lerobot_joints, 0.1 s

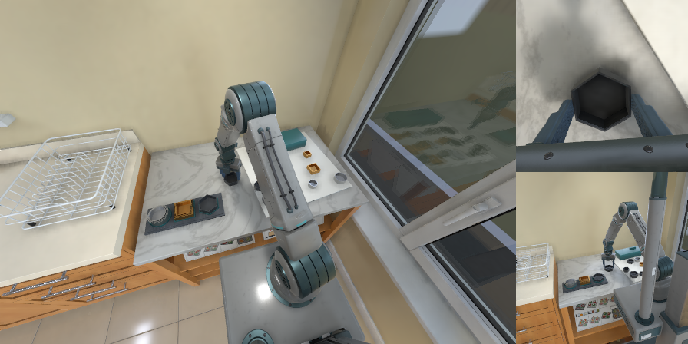R joints -10 43 4 103 -5 33 45, 561 119 36, 1 0 -100, -45 -89 0, 71. Torso joints 549. Base. Head -15 51. Camera -2 130 735, 61 -17 -77, -26 -96 0
{"j1.pos": -10.2, "j2.pos": 43.2, "j3.pos": 4.3, "j4.pos": 103.3, "j5.pos": -5.4, "j6.pos": 33.2, "j7.pos": 44.8, "grip.pos": 64, "t1.pos": 548.8, "forward.pos": 0.0, "left.pos": 0.0, "turn_left.pos": 0.0, "pan.pos": -15.3, "tilt.pos": 50.6}

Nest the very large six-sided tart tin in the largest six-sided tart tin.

{"j1.pos": -10.1, "j2.pos": 39.3, "j3.pos": 5.1, "j4.pos": 104.1, "j5.pos": -5.6, "j6.pos": 36.3, "j7.pos": 44.8, "grip.pos": 60, "t1.pos": 549.3, "forward.pos": 0.0, "left.pos": 0.0, "turn_left.pos": 0.0, "pan.pos": -15.2, "tilt.pos": 50.5}
